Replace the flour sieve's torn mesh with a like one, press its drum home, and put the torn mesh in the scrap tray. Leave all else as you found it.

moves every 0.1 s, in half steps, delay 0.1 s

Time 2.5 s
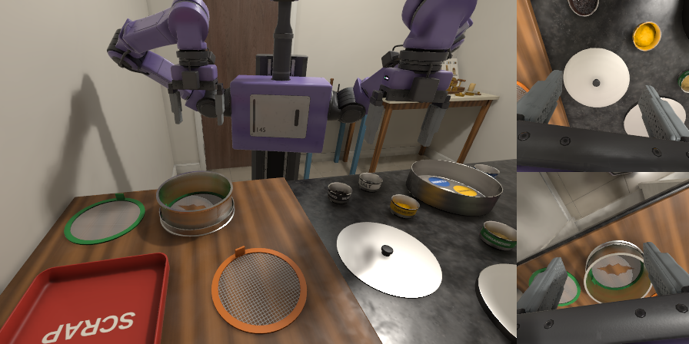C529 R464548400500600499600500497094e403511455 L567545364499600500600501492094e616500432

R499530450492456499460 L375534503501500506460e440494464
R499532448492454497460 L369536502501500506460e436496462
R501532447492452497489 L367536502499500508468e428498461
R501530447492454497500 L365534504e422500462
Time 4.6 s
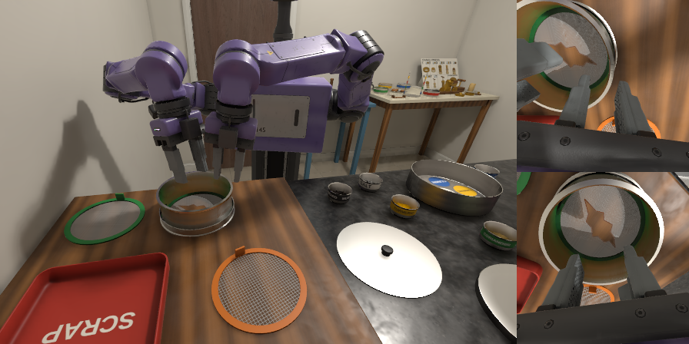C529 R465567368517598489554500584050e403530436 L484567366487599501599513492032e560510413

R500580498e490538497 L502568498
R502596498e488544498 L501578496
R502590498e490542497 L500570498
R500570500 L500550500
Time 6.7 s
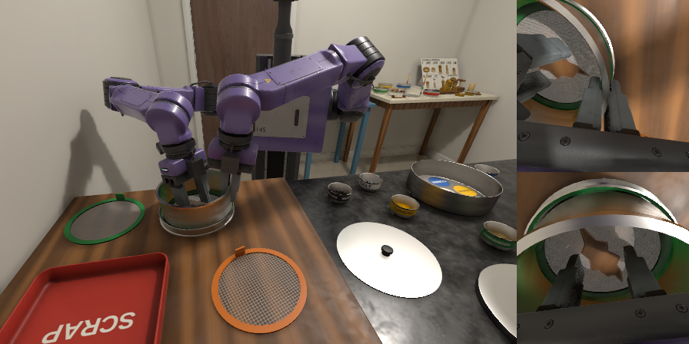C529 R465589367516598488554501584050e400539436 L484580366488599501599512492011e560513411

R500510500 L497488496
R500492500 L499490496
R500452500 L500486498
R500410498e508468501 L500482498
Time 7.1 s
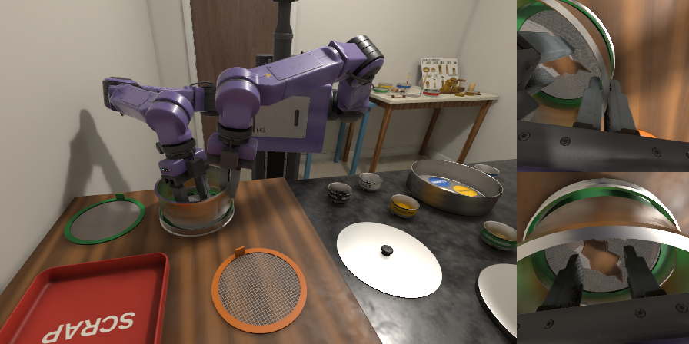C529 R465588367516598489554500584050e400539436 L484577365488599501599512492011e560512412

R498380498498494498500e510462501 L500482502
R496378499497488496478e508464503 L506486503
R487398496495476491500 L523492509e530486498
R483426492494468487500 L547496516
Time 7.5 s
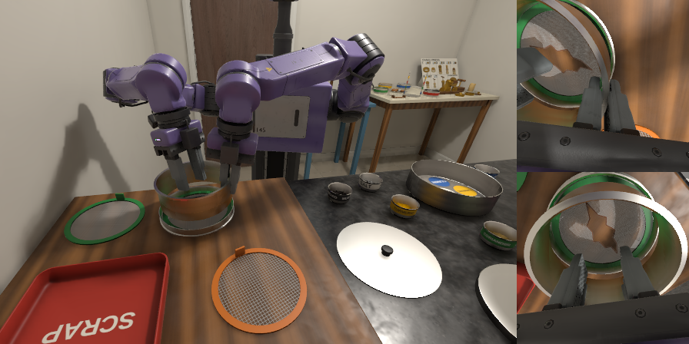C529 R464570367518598489551500586029e402533436 L485575366488599501599512492011e560511412

R477464491494462485500 L580498525
R477496491494460483500 L604498536
R477536491494458483500 L621500542
R477566491496458482500 L623500544e621466530
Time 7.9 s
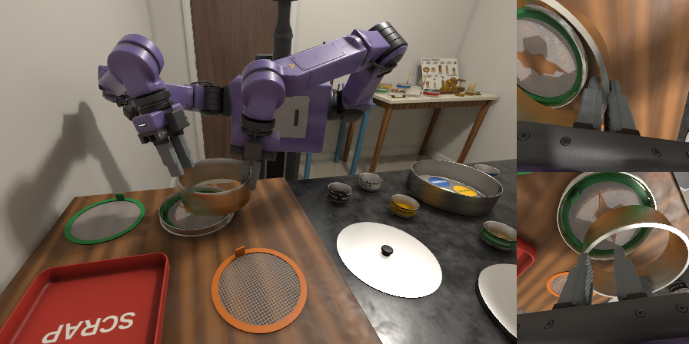C529 R460564366529595491531500595028e400533438 L498575370487599500599513492011e572505414

R475576491496458482500 L621500542e618476532
R475566493498458482500 L614500539502500500500e610486533
R475542493498458482500 L597500533
R475520495500458482500 L578500526
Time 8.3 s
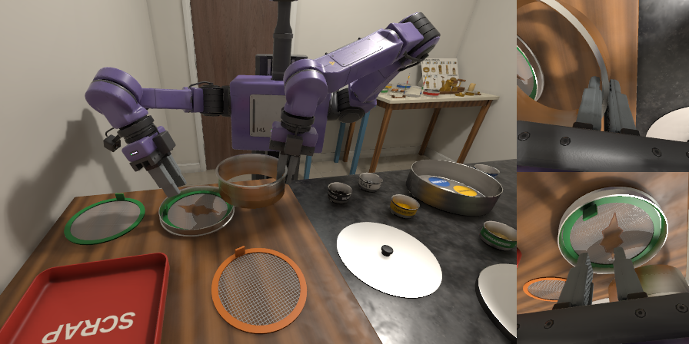C529 R456575364541591498506500600028e398541439 L518575377487599500599513492011e592500419

R475506495500458482500 L551500517
R477502495502462484500 L530500510
R481500497500470488500
R486500498501478492500
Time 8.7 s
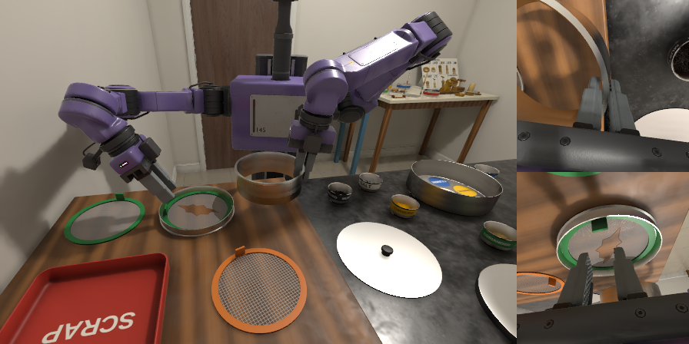C529 R452577363549587509482500598028e398544437 L526575380487599501599513492011e601499423

hold
hold
hold
hold
R500514502500502500500
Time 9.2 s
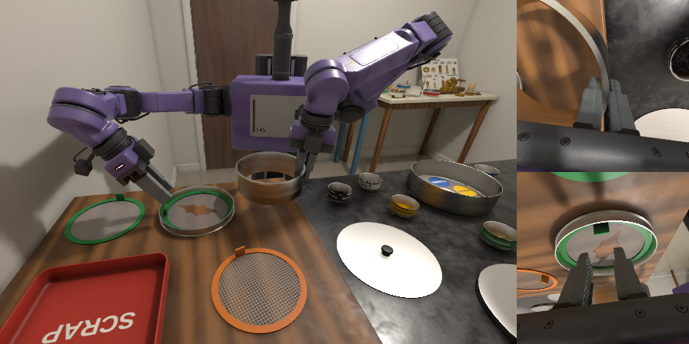C529 R451577363550585513475500597028e400545435 L527575380488599501599512492010e602499423

R501530504500504500500e493518507
R499544504500506500500e489524512
R499548504500506500500e489526512
R498540502
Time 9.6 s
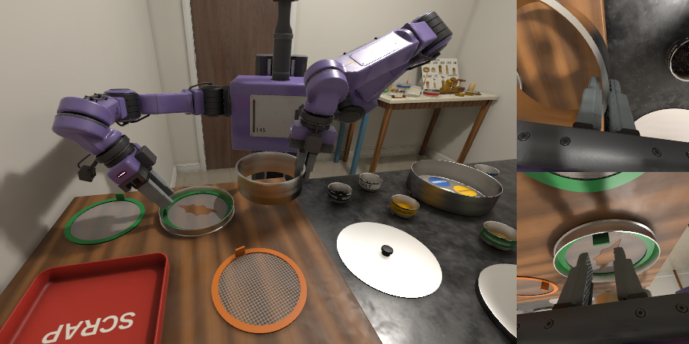C529 R451582364551585512477500597028e399547436 L527575380488599501599512492010e602499423

R500528502
R500514502
hold
hold
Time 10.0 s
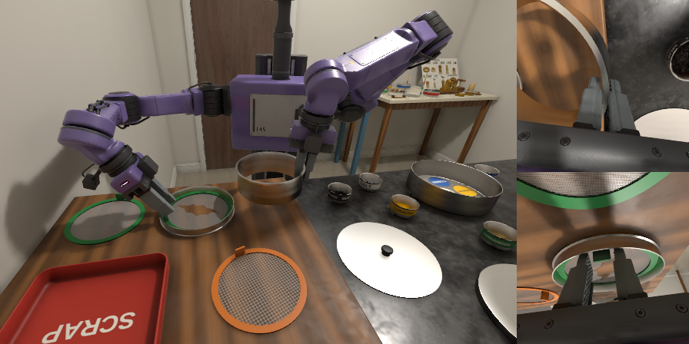C529 R451586364551585511478500598028e398549437 L527575380488599501599512492010e602499423

R500500500500500500472
hold
hold
hold
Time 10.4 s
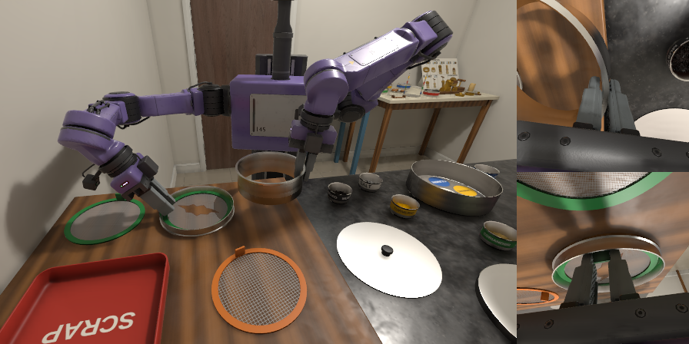C529 R450586364551585511479500598019e398549437 L527575380488599501599512492010e602499423

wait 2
R500482500
R500464500
R499448496500504500500
R499444490500510500500
R494458473500522500500
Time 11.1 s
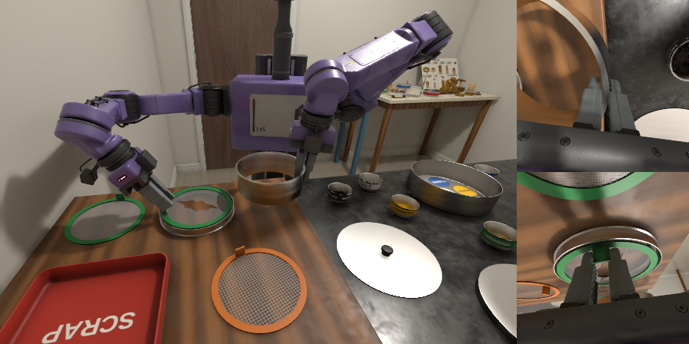C529 R450582364551585511479500598019e398547437 L527575380488599501599512492010e602499423

R490476457500532500500
R486492445500542500500
R486500439500546500500
R483500438500548500500
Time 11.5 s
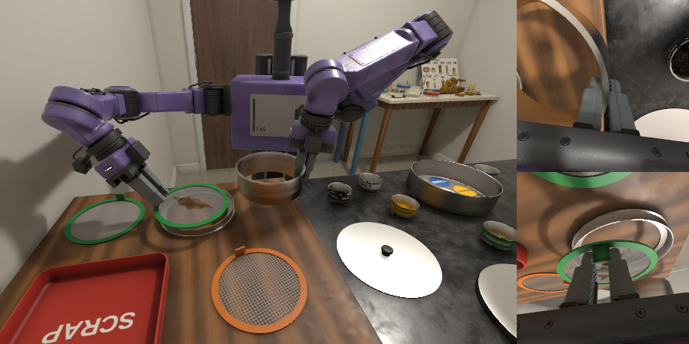C529 R449576358552585503495500600019e399545436 L527575380488599501599512492010e602499423

R483498438500550500500e507504491
R483498438498550500500
R483500438498550500500
R481500438498550500500
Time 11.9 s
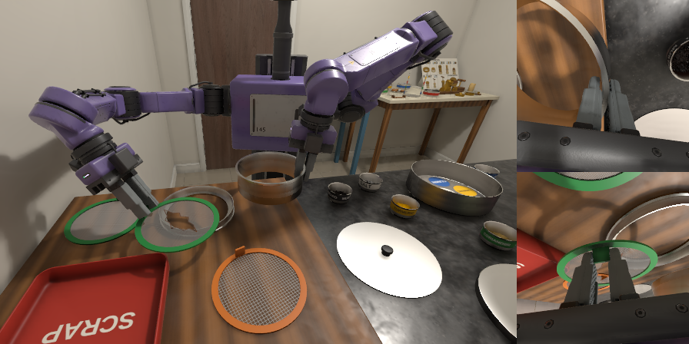C529 R446576347551585488524499597019e400545434 L527575380488599501599512492010e602499423

R479500438500550500500
R481498438500550500500
R481500438500548500500
R481500438498548500500
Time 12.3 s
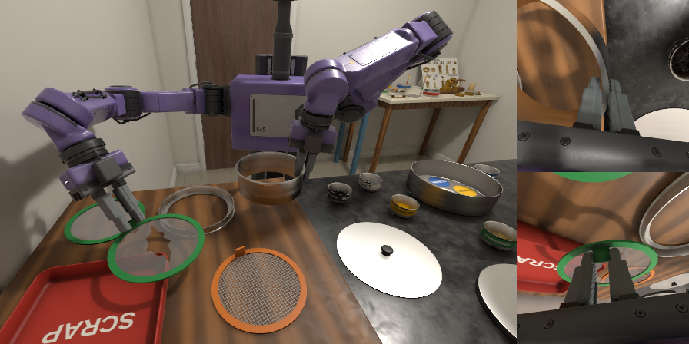C529 R443576336545585474551499586019e402544432 L527575380488599501599512492010e602499423

R480500440498548500500
R478498441498550500500
R480498440500550500500e525492478
R480498442500548502500e529492476
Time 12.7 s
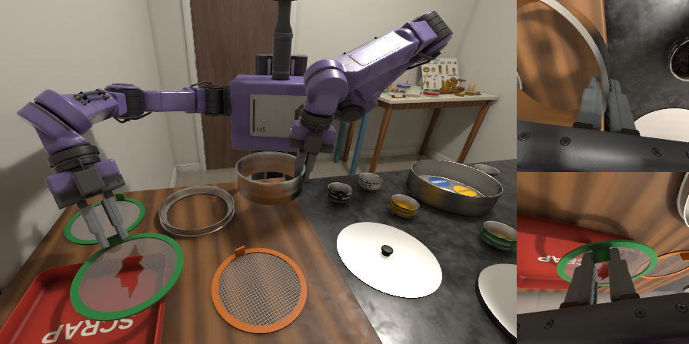C529 R440577326536585462573499569019e406542429 L527575380488599501599512492010e602499423

R482500444500546502500e531496476
R484498456498536502500
R488500469498526500500
R492500485498514500500
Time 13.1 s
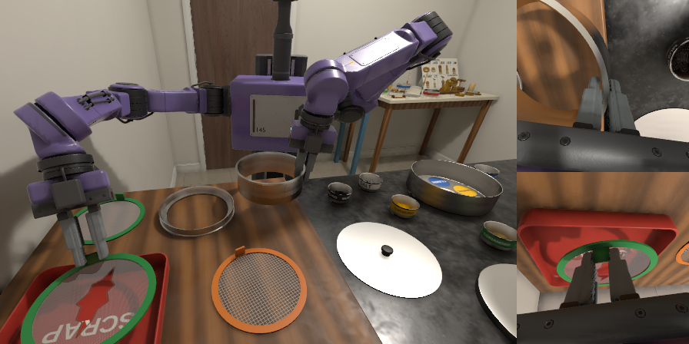C529 R437577317525586454588500547019e411540424 L527575380488599501599512492010e602499423

R497500494
R500498498
hold
hold
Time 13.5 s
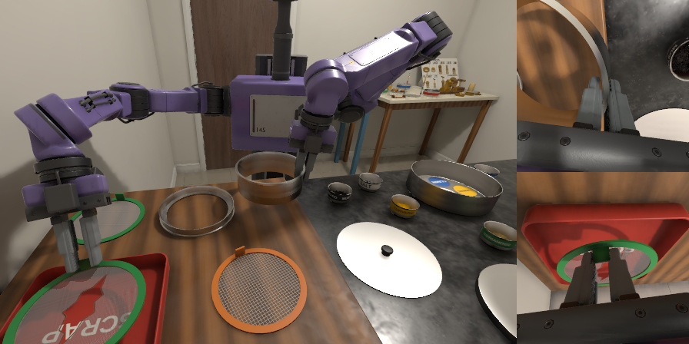C529 R436576314522585452591500541019e412540423 L527575380488599501599512492010e602499423

hold
R500516500
R502532500
R502546500
R502546498
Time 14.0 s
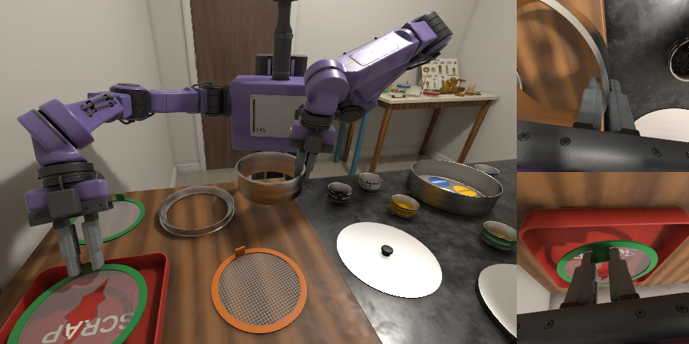C529 R436580314522585452591500542019e412541423 L527575380488599501599512492010e602499423

R502540500
R502528500500502500510
R500514500500502500509
hold
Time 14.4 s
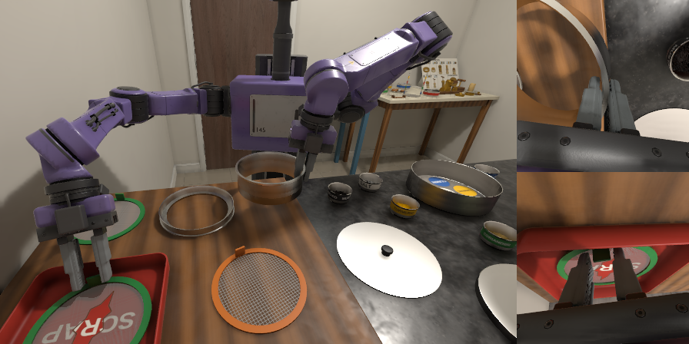C529 R436586314521585452591500541028e411543423 L527575380488599501599512492010e602499423

hold
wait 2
R502484502
R500468502
R497452510502500502500
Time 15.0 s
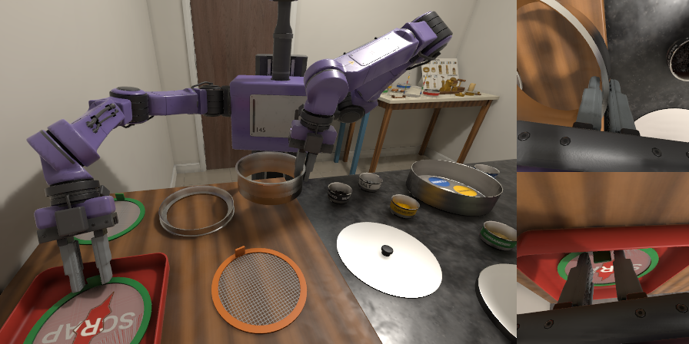C529 R436586314521585452591500541028e411543423 L527575380488599501599512492010e602499423

R493446523506504503500
R481460553513508504500e476476528
R469478585521516507500e458482546
R459494613528520510500
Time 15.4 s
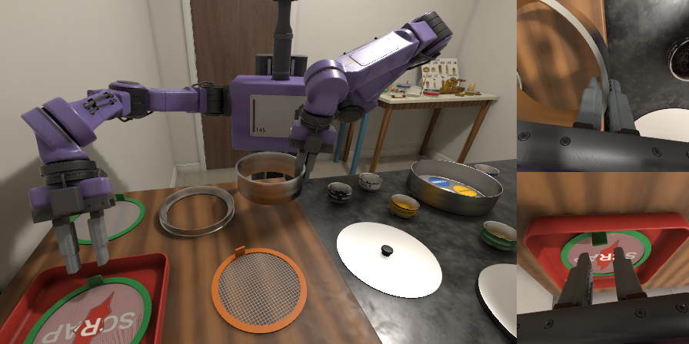C529 R435578318519587454592500539028e410539425 L527575380488599501599512492010e602499423

R453502628532522512514
R452504636534524509500
R452504638536524509500
R454504638537524507500e460494564
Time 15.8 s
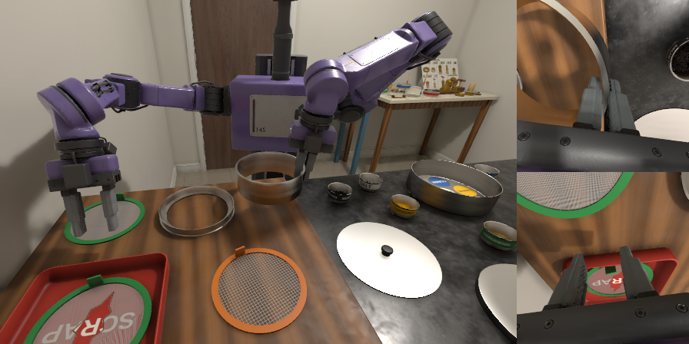C529 R428577337509594467596500527042e401536436 L527575380488599501599512492010e602499423

R454504638537524507500e464500561
R456506633537524505500
R459504627535522503500
R468506601529518502500
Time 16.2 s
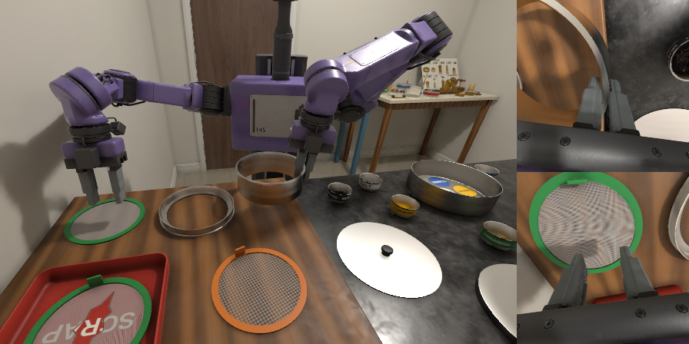C529 R420578360502599486599500513042e394535447 L527575380488599501599512492010e602499423

R478504574522512501500
R489504540
hold
hold
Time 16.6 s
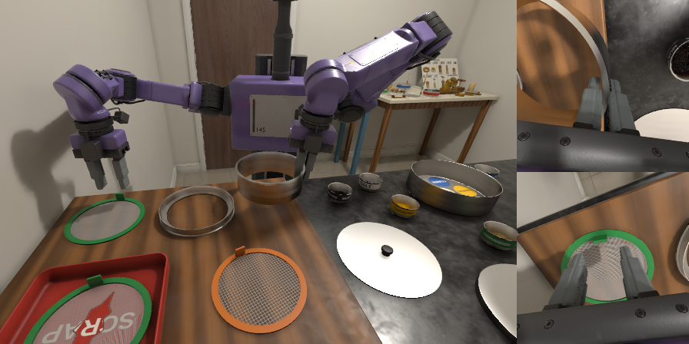C529 R415579374500600499600500505042e391536454 L527575380488599501599512492010e602499423

R500500502
hold
hold
R500516500500502500500
R500532500
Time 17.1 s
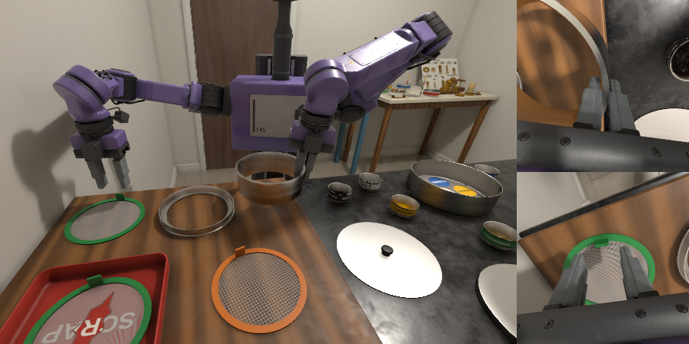C529 R415579375500600500600500505042e391536455 L527575380488599501599512492010e602499423

R500548498
R498552498
R498542500
R500530500
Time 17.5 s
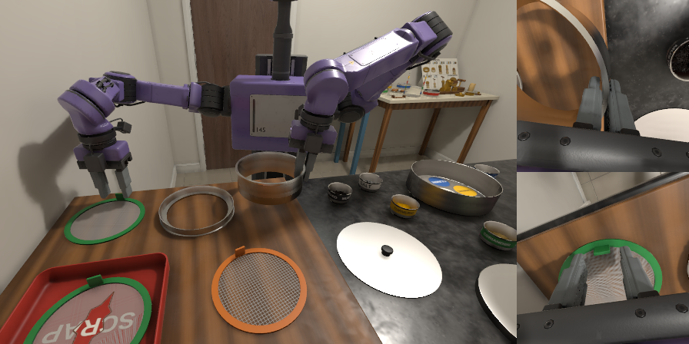C529 R415585375500600500600500504042e391538455 L527575380488599501599512492010e602499423

R500514500
R500506500
hold
R500500500500500500460
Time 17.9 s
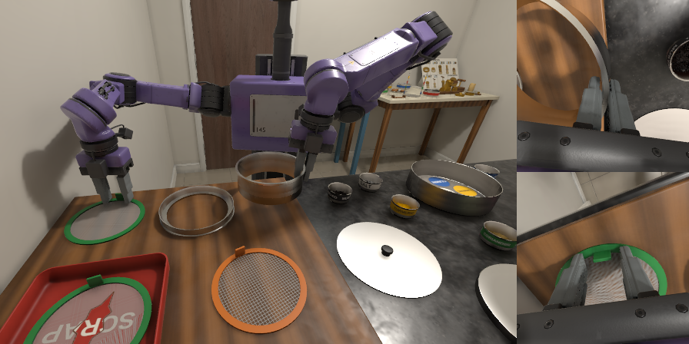C529 R415589375500600500600500504042e390539455 L527575380488599501599512492010e602499423

R500500500500500500460
R500500500500500500466
hold
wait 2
R500484502
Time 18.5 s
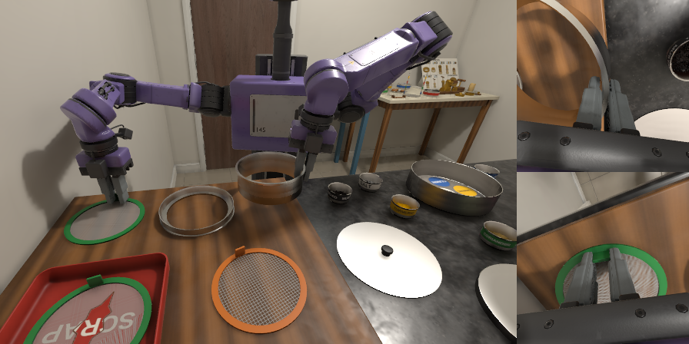C529 R415589375500600500600500504019e390539455 L527575380488599501599512492010e602499423

R502468502
R508448501e503490495
R518440501500496500500
R543454506500490502500
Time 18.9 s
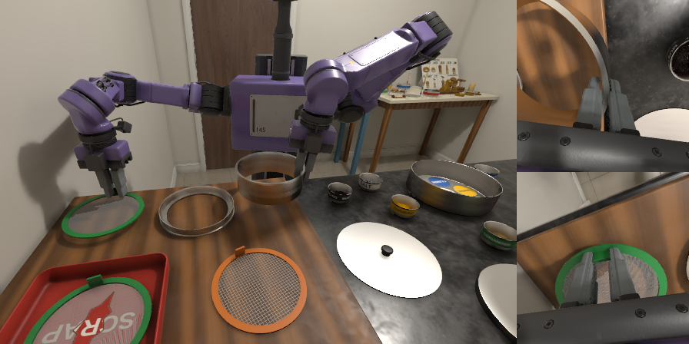C529 R416584375500600500600500504019e391538455 L527575380488599501599512492010e602499423

R572472510500482502500
R601488516500474500500
R616494518500470500500
R624498519502468498500e521482465
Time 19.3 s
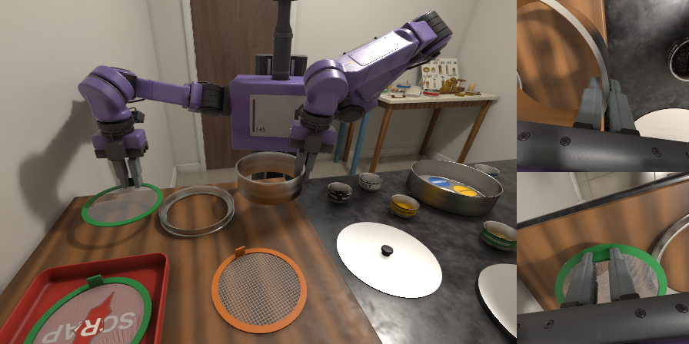C529 R428579377500600500599500515019e392534452 L527575380488599501599512492010e602499423

R624502519502468500500e525484458
R620504518500470498500
R611508517500472498500
R589506514500478498500
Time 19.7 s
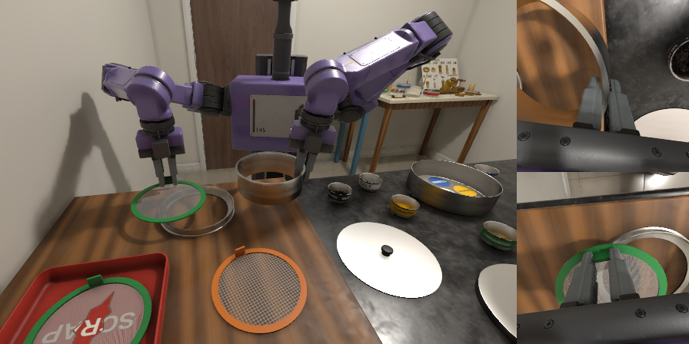C529 R449579380499600500595501533019e396531446 L527575380488599501599512492010e602499423

R562506510500484498500
R535504505
hold
hold
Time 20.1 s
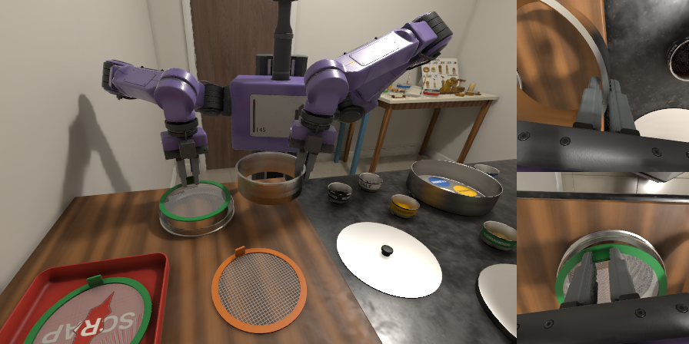C529 R459580381500600500591500541019e400529441 L527575380488599501599512492010e602499423

R500500500500500500500
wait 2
R500510500
R498524500
R498536500
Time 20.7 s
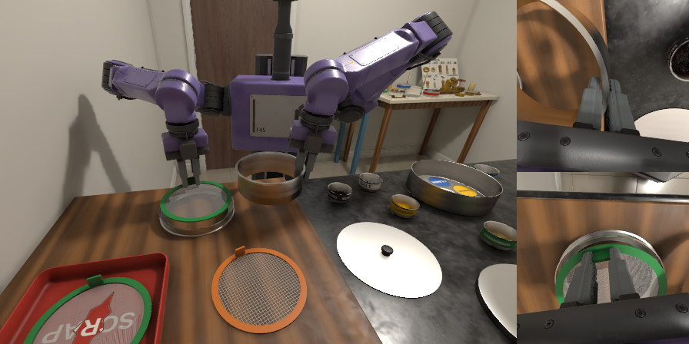C529 R459581381500600500591500541019e400529441 L527575380488599501599512492010e602499423

R498538500
R500532500
R500522500500500500510e497516496
R500510500500500500509
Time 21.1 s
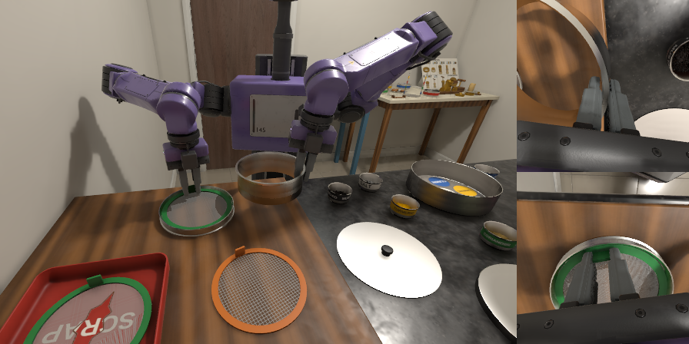C529 R459587381500600500591500541019e400531440 L527575380488599501599512492010e602499423

hold
hold
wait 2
R500476500 L483500494
R500448500 L460500485
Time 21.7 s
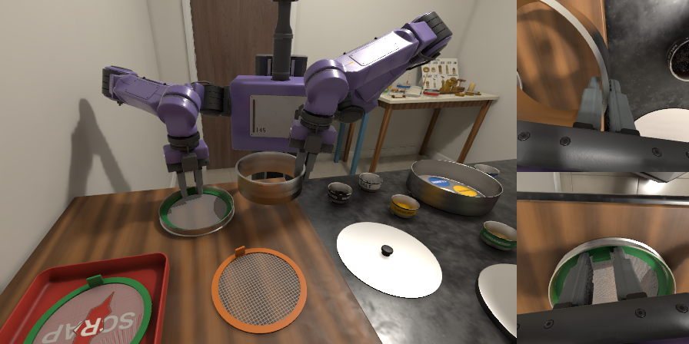C529 R459588381500600500591500541028e399532440 L527575380488599501599512492010e602499423

R495408497 L422500474
R486386490e513456506 L392500466e403514459
R463388467e514462502 L371502459e385524455
R442408445500500500472e516474496 L365502456e377536458
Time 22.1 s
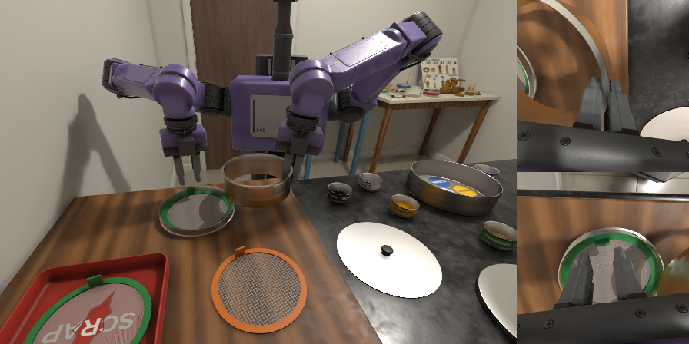C529 R459578381500600500591500541028e401527441 L519575377488599501599512492010e591500419

R431442437e513488490 L365502456e374544465
R435472442 L371502459
R456490462 L395502468
R477498481 L424500478
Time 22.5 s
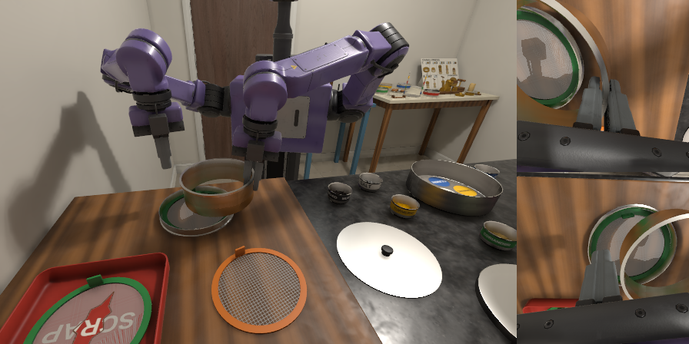C529 R448563371500600500591499541000e403524440 L494575369488599502599512492010e570507413

L458498488
L483498494
R502500500
hold
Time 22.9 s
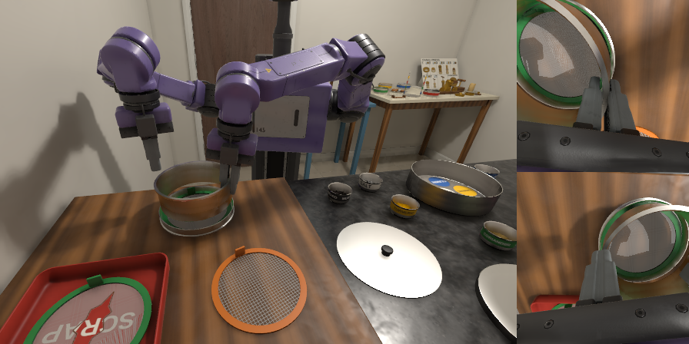C529 R445563369500600500591500541000e403524439 L484575366488599501599512492010e560511412

hold
hold
R500510502 L500508502
R500522502 L502518500
R500540502 L502530500
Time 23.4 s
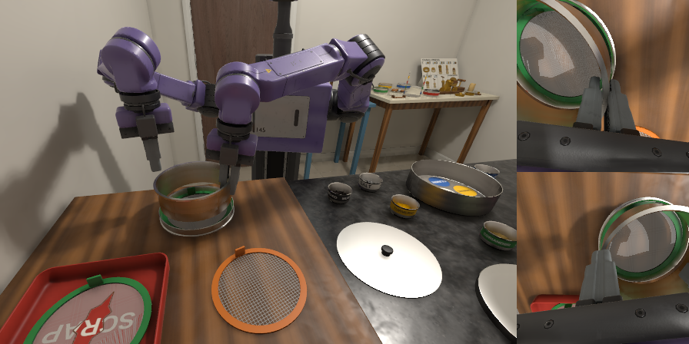C529 R445563369500600500591500541000e403524439 L484576366488599501599512492010e560512412

R500550500 L500536500
R500550500 L500530500
R500540500 L500522500
R500528500 L500514500
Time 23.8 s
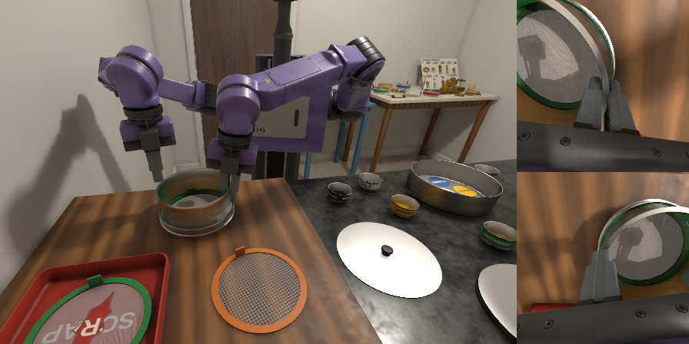C529 R445571369500600500591500541000e402527439 L484581366488599501599512492010e560513411

R502520502 L502512502
R500518500e496514499 L500514502
R500518500 L500518500
R500520500 L500520500
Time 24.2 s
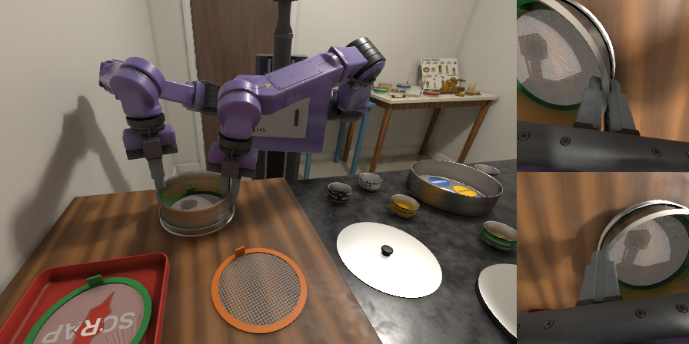C529 R445574369500600500591500541000e401529439 L484583366487599501599513493010e560513411

L500520500
R498516498
R498508498 L500516500
R498484498 L500506500
R498458498 L500494500
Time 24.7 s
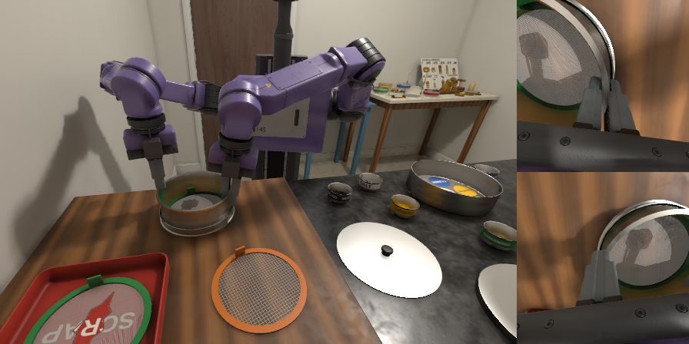C529 R445575369500600499591500541000e401529439 L484583366487599500599513493010e560513411

R500446498 L500486500
R502454500 L500480500
R502474502 L500480502
hold
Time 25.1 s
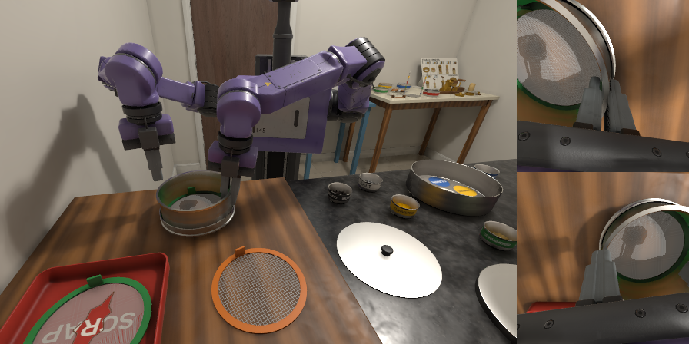C529 R445568369500600500591500541000e402526439 L484582366488599501599512492010e560513411

L498494500
hold
hold
hold
